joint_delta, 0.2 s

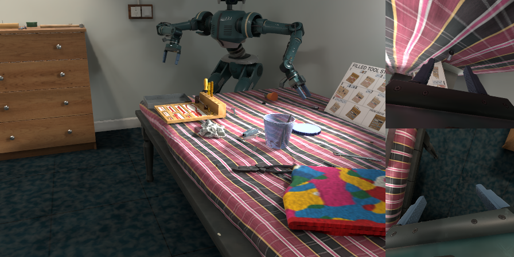R joints 77 53 -83 123 -117 84 -111, 444 -195 178, 34 0 -94, 0 -100 0, 110. L joints 2 90 -41 81 45 -57 -68, 291 744 66, -2 67 -74, -100 -3 0, 64. Torso joints 202. Base. Camera 2179 1524 575, -71 -62 -34, -66 75 0

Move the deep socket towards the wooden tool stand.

L498494498500478502515500 B500500500
